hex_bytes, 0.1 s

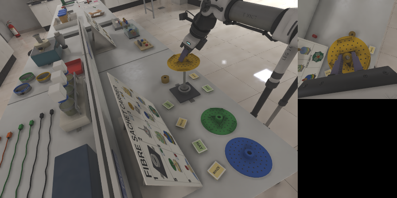R 98 345 585, -36 89 28, 60 -1 80, 27. Base. Camera 563, -11 70 71, 99 16 0

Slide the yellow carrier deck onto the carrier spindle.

7D4804841800800800FFF800800800
